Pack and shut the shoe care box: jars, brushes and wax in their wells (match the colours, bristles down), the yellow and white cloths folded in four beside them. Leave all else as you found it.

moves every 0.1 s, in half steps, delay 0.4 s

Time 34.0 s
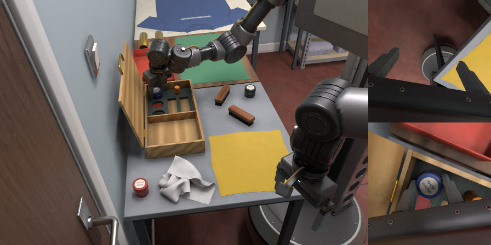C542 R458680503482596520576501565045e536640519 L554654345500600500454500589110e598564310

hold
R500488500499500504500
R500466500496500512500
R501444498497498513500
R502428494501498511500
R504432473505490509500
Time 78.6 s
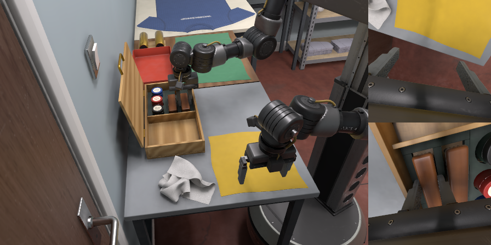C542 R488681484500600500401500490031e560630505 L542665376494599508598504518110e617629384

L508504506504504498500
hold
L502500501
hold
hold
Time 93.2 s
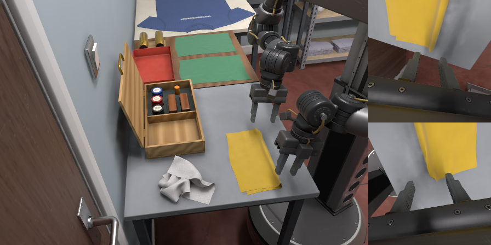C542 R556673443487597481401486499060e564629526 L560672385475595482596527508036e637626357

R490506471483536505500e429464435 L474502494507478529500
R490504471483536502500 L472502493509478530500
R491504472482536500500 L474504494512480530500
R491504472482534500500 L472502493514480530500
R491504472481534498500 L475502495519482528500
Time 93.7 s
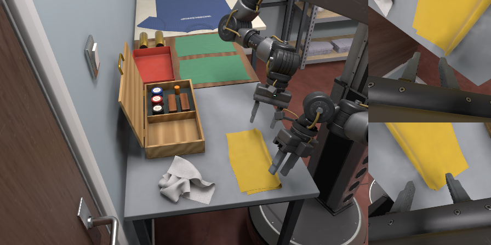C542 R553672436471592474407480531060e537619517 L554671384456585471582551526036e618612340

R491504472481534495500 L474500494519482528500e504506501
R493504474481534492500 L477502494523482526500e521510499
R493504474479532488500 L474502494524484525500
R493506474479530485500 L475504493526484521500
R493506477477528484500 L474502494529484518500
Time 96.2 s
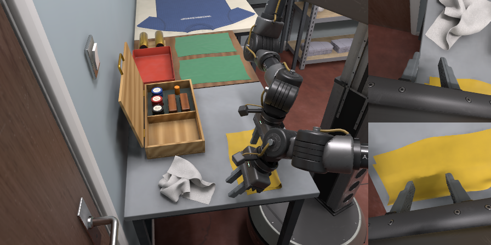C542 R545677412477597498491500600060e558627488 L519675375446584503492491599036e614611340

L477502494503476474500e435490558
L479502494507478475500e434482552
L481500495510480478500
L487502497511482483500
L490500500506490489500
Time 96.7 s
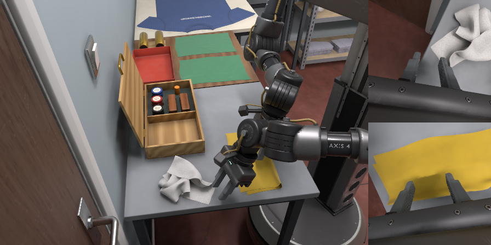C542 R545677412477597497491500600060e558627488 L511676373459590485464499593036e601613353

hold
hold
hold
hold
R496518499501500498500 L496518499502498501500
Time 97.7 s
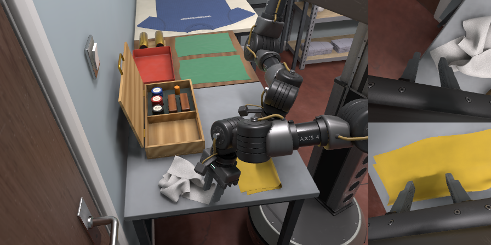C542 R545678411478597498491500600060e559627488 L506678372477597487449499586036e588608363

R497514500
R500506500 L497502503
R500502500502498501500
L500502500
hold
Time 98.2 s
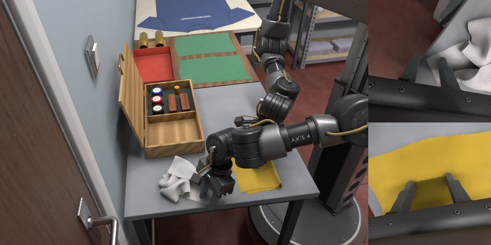C542 R543687411478598498491500600060e565629487 L503687372477597488449499586036e583606366

hold
R500504503500500500490 L500502500500500500464
R499504502500500500490
R499502502500500500490
R499502502501502498490
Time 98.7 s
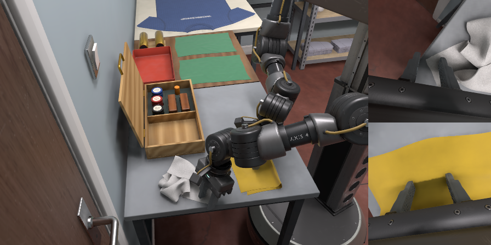C542 R543687411478597498490500599060e565628487 L503687373477597488449499586036e583606367

R502502501501502498490
R502502501502500501490
R500502500502500501490
R499502502500500500490
R499502502500500500490
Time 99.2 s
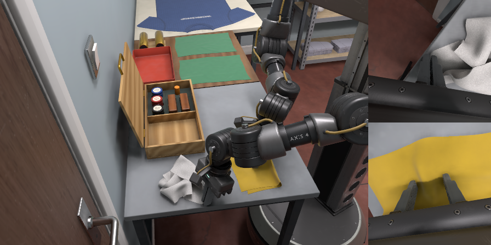C542 R542687411478598498491500600050e565629487 L503687373477596488449499586002e583606367

R500502503500500500490
R499502502501500498490
R499502502501500498490
R500502500500500500491
R500502500502500501495
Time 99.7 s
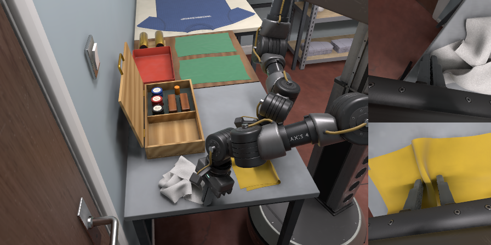C542 R543687411477597498490500600021e565629487 L503687373477596488449499586002e583606367

hold
hold
hold
hold
hold
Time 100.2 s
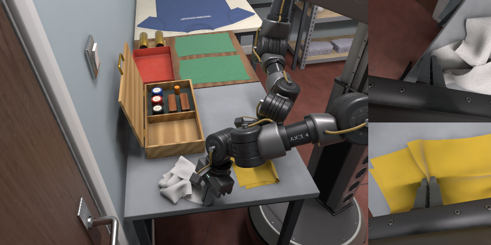C542 R542687411478597498490499600004e565629487 L503687373477596488449499586002e583606367

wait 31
R499500502497500500500
R497490500488500506500
R497476500478500511500
R496450499481500505500
R493428499489500494500
R487412497494498488500
R484410497496498486500
R473406499496500489500
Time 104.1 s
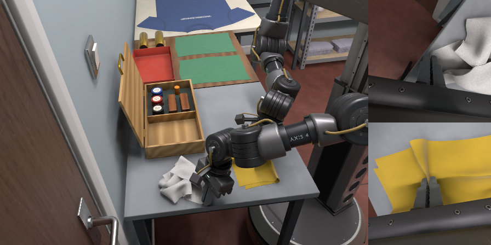C542 R542685411474596491490507599004e564629491 L503687373477597488449498586002e583606367

R462406500495500493500
R443406500494500501500
R432410501494500508500
R419418501494500513500
R412428501495502516500
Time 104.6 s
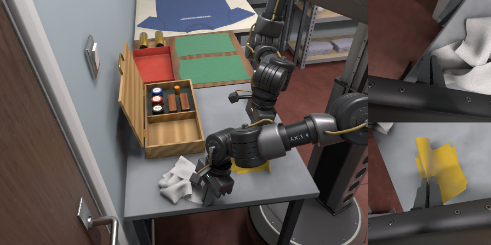C542 R539664411482597484490515598004e559628492 L503687373477596488449499586002e583606367

R402446500499502517500
R392466497503502515500
R387490493507502513500
R387506493510502513500
R392522497512502510500
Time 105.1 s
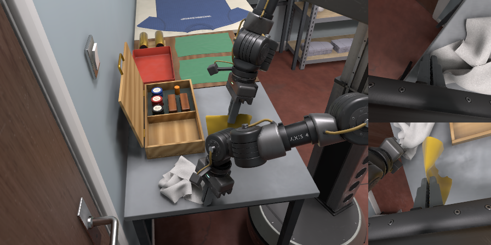C542 R521642411475595479489519598004e546623490 L503687373477596488449499586002e583606367

R402534503512502507500
R432554517513502503500
R459570534514502499500
R483566553512500494500
R490552566511500493500
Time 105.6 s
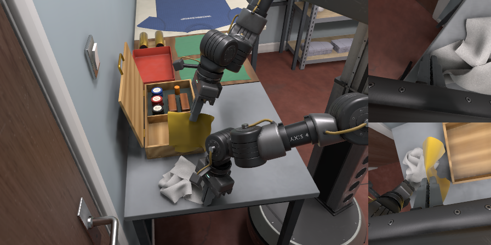C542 R493640411464592485489511599004e539617484 L503687373477596488449499586002e583606367

R492542573511502493500
R492538573509502495500
R491536568507500495500
R492536563504500495500
R491538559
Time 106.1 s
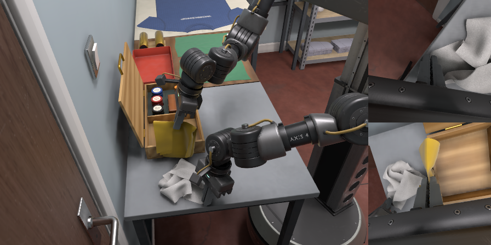C542 R482654420466594496490501600004e540619485 L503687373477597488449499586002e583606367

R490538556500500500500
R491540552497500500500
R492540545496500502500
R495542537496500502500
R496542533496500502500
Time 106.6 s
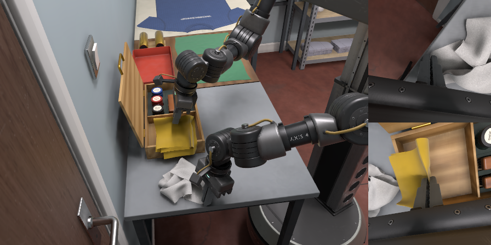C542 R480663438470596501491496599004e545623495 L503687373477596488449499586002e583606367

R496542530497500500500
R496540527497500497500
R497536523501500486500
R498526519503500474500
R499512507504500480500
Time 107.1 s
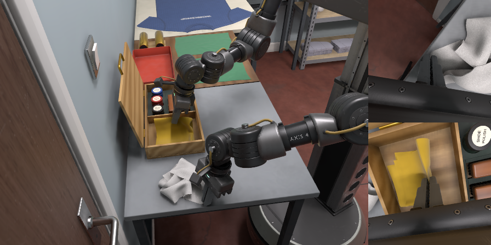C542 R478674449470595498490499600004e554627499 L503687373477596488449499586002e583606367

R500506503
hold
hold
hold
R500500500500500500517
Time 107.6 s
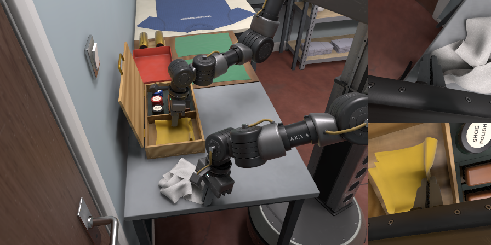C542 R477682454482598498490500600004e554627494 L503687373477596488449499586002e583606367

hold
hold
hold
R501492506497500503500 L501496498498498490500
R499478517495500509500 L500486497492498478500
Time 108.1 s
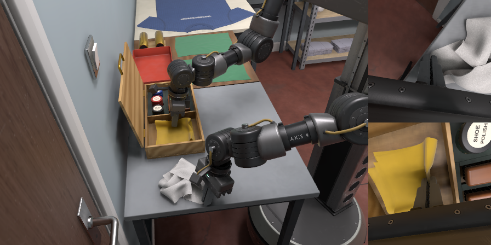C542 R477682454482598498490500600006e554627494 L503687373477596488449499586002e583606367

R498466522492500516500 L500474500487500474500
R499460517487500523500 L500466503481502482500
R508450506485498524500 L502462501477502497500
R519430495487496523500 L501458496477502515500
R530424486485492524500 L502458494480502528500
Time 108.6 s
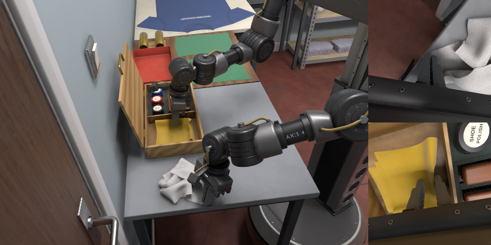C542 R478680455480598497490501600021e556628495 L503686372483598486448504585002e579603369

R539436477486488527500 L503462497481504533500
R547450471487484528500 L499462502481506533500e538514443
R554454469489482532500 L499460504481508533500e527498442
R556458466489482532500e534500576 L495454506486512533500
R560462461488482534500e521496576 L492444509493518531500
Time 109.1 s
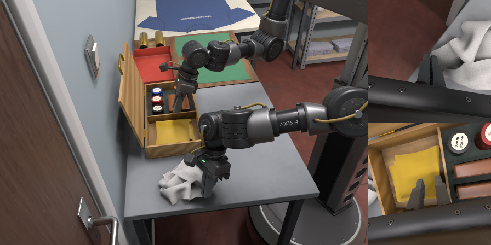C542 R480665457461591485486511598021e567631502 L503677372481593469449518584002e581604368

R565470452493482528500e524500527 L491442511503524525500
R571476444505480517500e529504461 L488448511509526520500
R574482437511480512500e534504427 L488454511515526517500
R580492431507480516500e543502453 L487462513519526515500
R581498429498482524500e553500492 L487466516522528510500
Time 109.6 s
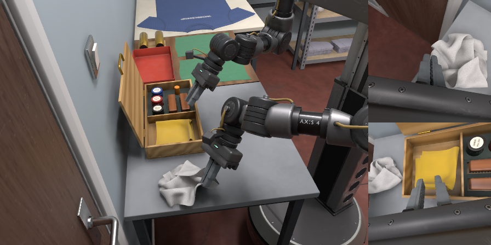C542 R494653449442575469468515594021e578632518 L502665373452579460452514586002e588603353

R579498435490482528500e552498522 L487468516526528506500
R572498440487484528500e540496530 L487470516528528500500
R558498451490486522500e527496524 L489472514528528494500
R540498463493488515500 L487472513525528492500
R521500481497494507500 L486468511522530489500
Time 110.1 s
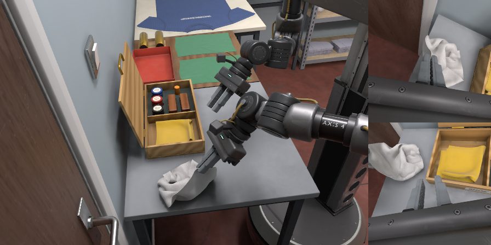C542 R513649433436566460451505587021e588633510 L499654376435574483471497596002e593597339

R507500495497498503500 L485464516517532488500
L482454522512536489500
R499500502 L483452525506536489500
L480448525499538492500
L481446523492536494500e442434515
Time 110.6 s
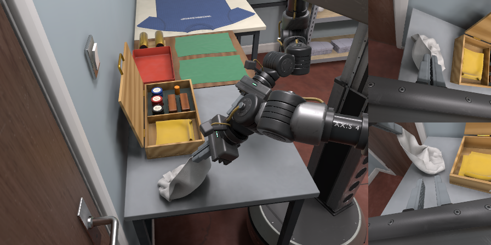C542 R526649422430551449442502581021e595632514 L496646380438576516495476597002e593592334

L482444522486534491500e435424522
L485442521480528489500e432418533
L486434520474524487500
L489430517474518487500
L494430511479510491500e454410532
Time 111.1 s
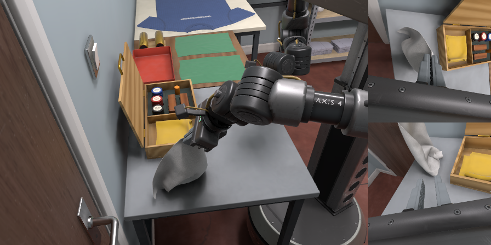C542 R526649422430550449442503581021e595632515 L491634386452580536523472593002e580578336

L498434506484504495500e472412516
L502436504487500500500e482422506
L507444508492500504500e491438498
L517468517495500503500e502464491
L526490521495500503500e506488489
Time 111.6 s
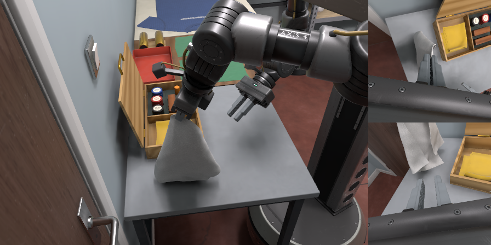C542 R526649422430550449442503581021e595632515 L488617390467590528539486591002e565557344

L530508524495500503500e503500493
Re500500500 L529516521495500503500e505500491
L528520520495500503500e503498497
Re500494503 L523514519e503498497
R502502501 L516512513499500502500e499504502
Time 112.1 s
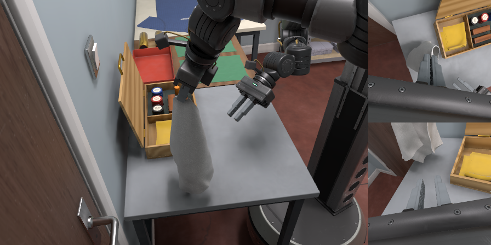C542 R526649422430550449442503581021e595632515 L491606393465592520539494592002e563544344

Le500504500
hold
hold
hold
hold
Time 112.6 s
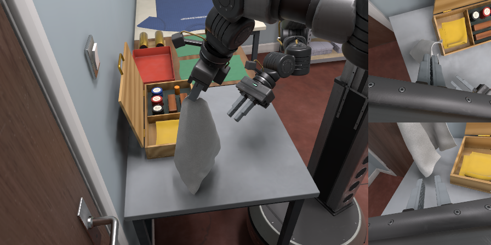C542 R526649422430550448442502581021e595632515 L497611398463591517539498592002e564544343

hold
hold
hold
hold
hold
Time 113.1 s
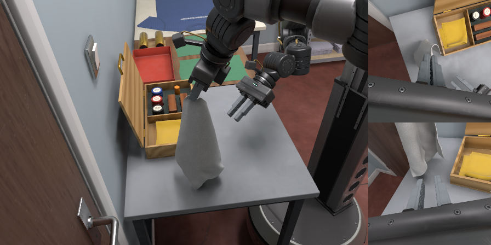C542 R526649422430550449442503581021e595631515 L497610398463591517538498592002e564544342

hold
hold
hold
hold
hold
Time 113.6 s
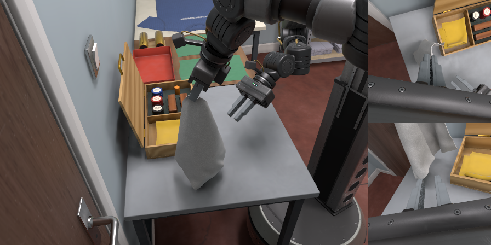C542 R526649422430550449442503581021e595631515 L497610398463591517538498592002e564544342

hold
hold
hold
hold
hold
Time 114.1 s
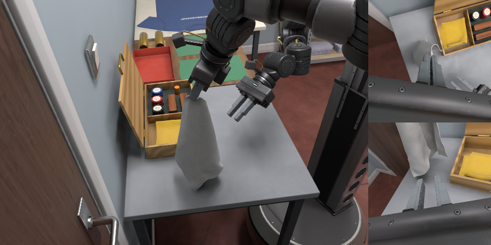C542 R526649422430550449442503581021e595631515 L497610398463591517539498592002e564544343

hold
hold
hold
hold
hold
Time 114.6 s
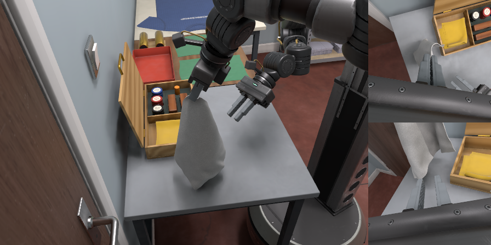C542 R526649422430550449442503581021e595631515 L497610398463591517539498592002e564544343

hold
hold
hold
hold
hold
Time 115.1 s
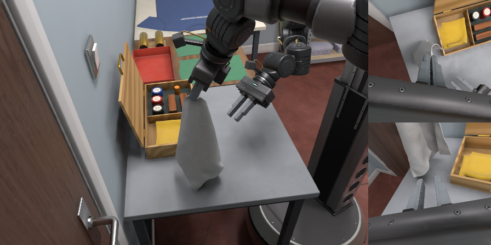C542 R526649422430550449442503581021e595631515 L497610398463591517539498592002e564544343

hold
hold
hold
hold
hold
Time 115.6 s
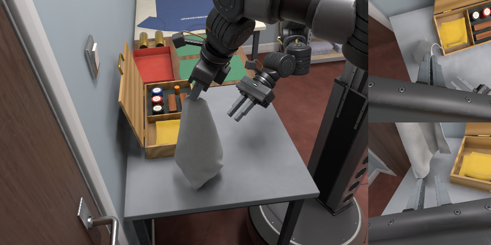C542 R526649422430550449442503581021e595631515 L497610398463591517538498592002e564544343

hold
hold
hold
hold
hold
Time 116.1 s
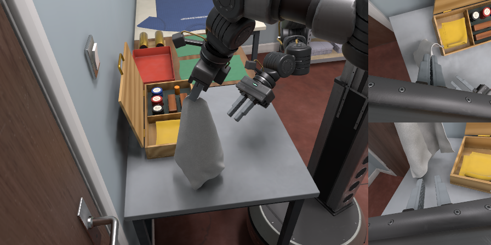C542 R526649422430550449442503581021e595631515 L497610398463591517539498592002e564544343

hold
hold
hold
hold
hold
